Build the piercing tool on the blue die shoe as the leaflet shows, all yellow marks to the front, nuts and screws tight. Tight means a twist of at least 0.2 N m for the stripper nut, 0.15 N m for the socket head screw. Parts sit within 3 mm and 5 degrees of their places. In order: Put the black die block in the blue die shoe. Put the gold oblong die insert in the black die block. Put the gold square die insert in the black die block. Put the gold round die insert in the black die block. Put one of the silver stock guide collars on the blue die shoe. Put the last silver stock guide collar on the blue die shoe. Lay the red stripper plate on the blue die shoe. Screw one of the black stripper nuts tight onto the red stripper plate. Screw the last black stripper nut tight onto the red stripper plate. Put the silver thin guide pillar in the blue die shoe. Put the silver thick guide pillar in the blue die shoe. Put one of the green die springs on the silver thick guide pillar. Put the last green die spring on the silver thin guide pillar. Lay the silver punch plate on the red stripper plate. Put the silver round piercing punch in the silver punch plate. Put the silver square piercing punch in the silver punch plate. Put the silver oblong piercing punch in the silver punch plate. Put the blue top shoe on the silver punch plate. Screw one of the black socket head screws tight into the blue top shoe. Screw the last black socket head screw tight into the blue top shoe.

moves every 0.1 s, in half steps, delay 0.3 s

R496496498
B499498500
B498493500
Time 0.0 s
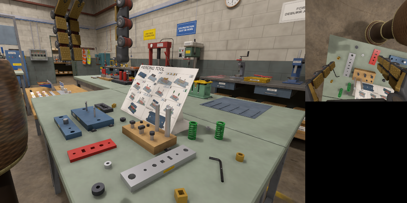C515 R473503324499600500416499555132e400361343

R498498499 B497485500
B495478500
B492472500
B491467500
B490462500
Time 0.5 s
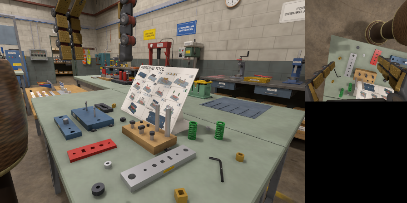C515 R476502321499600500416499555132e402362341

B490459500
B489457500
B489456500
B489457500
B489459500
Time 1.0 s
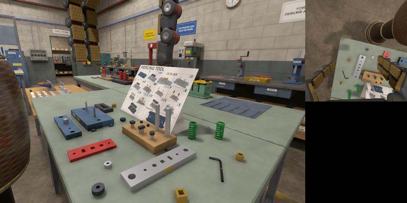C515 R490503305499600500416499555132e415362327

B490463500
B492467500
B493472500
B494479500
B496486500
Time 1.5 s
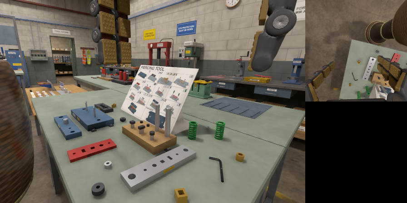C515 R506503288499600500416499555132e430361310

B498493500
hold
hold
hold
hold
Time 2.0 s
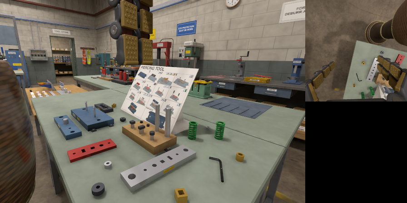C515 R512503282499600500416499554132e437361302

hold
hold
hold
hold
R492504508500498500460
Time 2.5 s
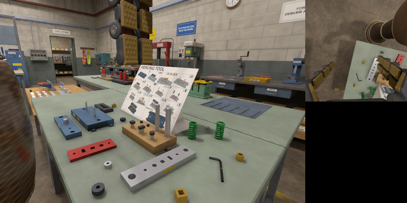C515 R512503282499600500416499554132e438361302

R488512517500498500460
R483518534500496500460
R475520552501492498500
R464524574501488498500
R457524590500486500460
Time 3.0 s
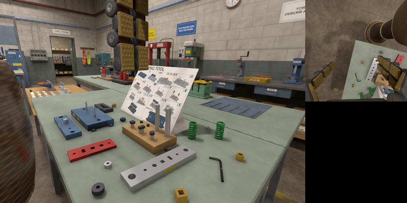C515 R510505285499600500416499554132e438362302

R451526603502482501460
R449526609503480499460
R448526610503480499461
R448522610502480501500
R448522610502478501500
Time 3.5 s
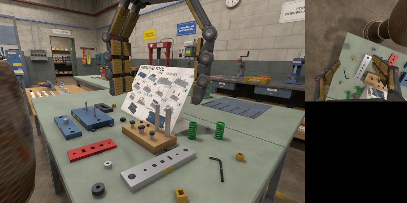C515 R500512308499600500409499542100e435361311

R447522612503478499500
R445524612504478502500
R447524612504476502500
R449524613504476502500
R447524612504476502500
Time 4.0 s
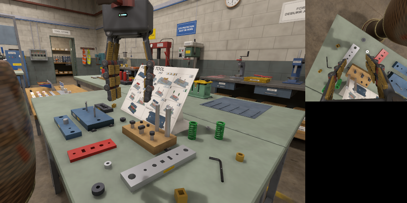C515 R486520339500600499403500523066e432361324

R447524612504476500500
R447522614504476500500
R447522614502476501500
R449522613502474501500
R449524613504474502500
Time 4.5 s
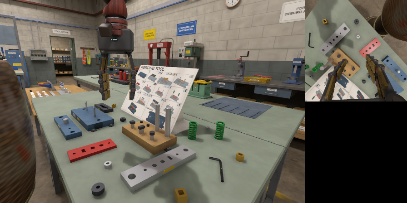C515 R473527369500600499400500501066e431365340

R449524613504476502500
R449522613504476502500
R449522613504476502500
R449522613504478502500
R450522611504478502500
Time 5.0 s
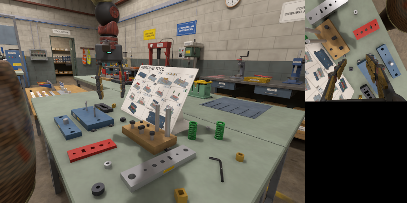C515 R459534400500600498402500478066e428371360

R452522612504476502500
R452524612502478501500
R452524612502478501500
R452524612504478502500
R453526610504480500500
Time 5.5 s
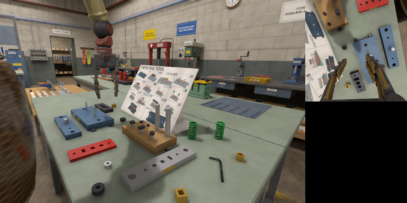C515 R445541431500600499410499457066e422381379

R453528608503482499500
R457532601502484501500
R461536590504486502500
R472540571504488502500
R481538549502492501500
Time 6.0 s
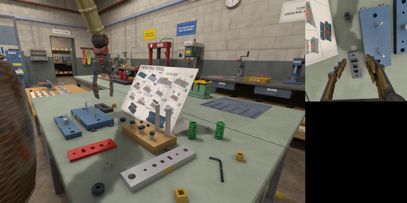C515 R433549458501600499418500443066e414395397

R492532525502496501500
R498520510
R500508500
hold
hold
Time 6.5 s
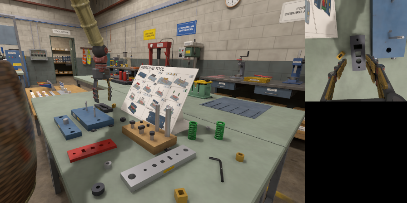C515 R425560475500600499424499435066e410409408

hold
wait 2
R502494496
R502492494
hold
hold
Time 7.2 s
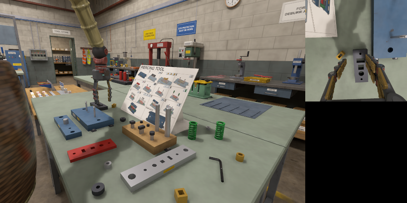C515 R425561476500600500424500435066e410410409

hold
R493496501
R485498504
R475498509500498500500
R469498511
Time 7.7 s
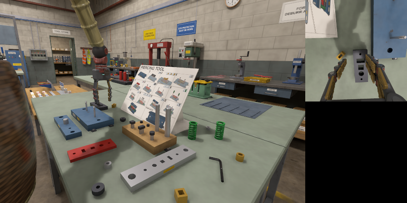C515 R425561475500600500424500435066e411410408

R468498513
R469498511502498501500
R480500507
R488500503
R494500499
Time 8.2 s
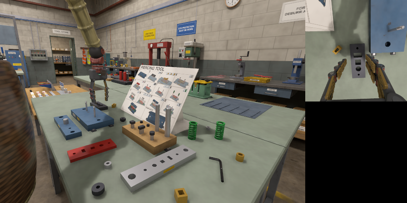C515 R418561478500600499424500435066e406411410

hold
hold
R502496496
R502498496500500500505
R502512496
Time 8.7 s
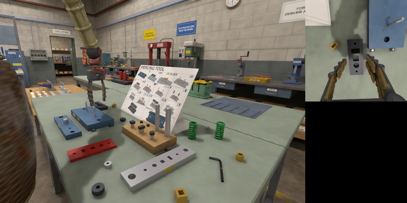C515 R415562480500600500425500434066e405412411

R502526496
R502530496
R502522496
R502510496
hold
hold
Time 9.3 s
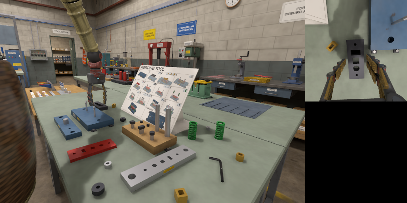C515 R415568480500600500425500434071e405416412

R499496497501500498473
hold
hold
hold
hold
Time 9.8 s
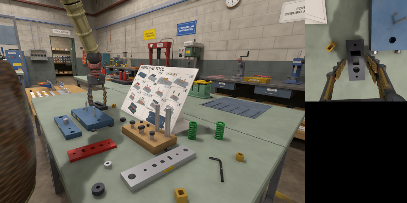C515 R415569480500600500425500434071e405417413

hold
hold
hold
hold
hold
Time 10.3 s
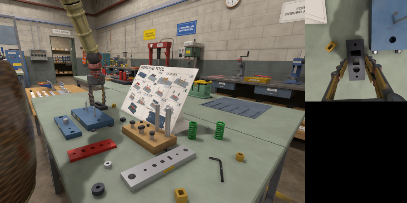C515 R415569480501600500425500434056e405417413

R502486496
R502474494
R501450492
R503430482
R505412459
R509412434
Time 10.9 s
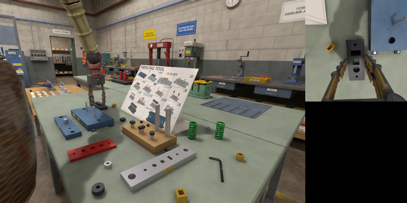C515 R415568479501600500425500434055e405416412

R513422414
R515434400
R515442393
R514450391
R515464395
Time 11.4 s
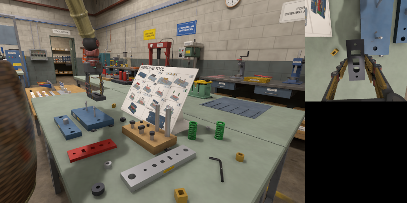C515 R417549466501600501425501434055e405396400

R514476406
R509500428497502501500
R507518453
R503524477
R501514492
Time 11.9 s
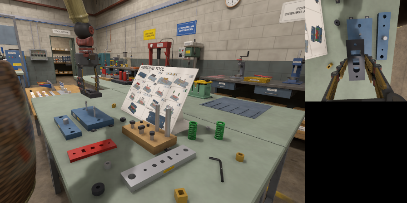C515 R421539439501600501425501434055e407380383

R500502496
hold
hold
hold
hold
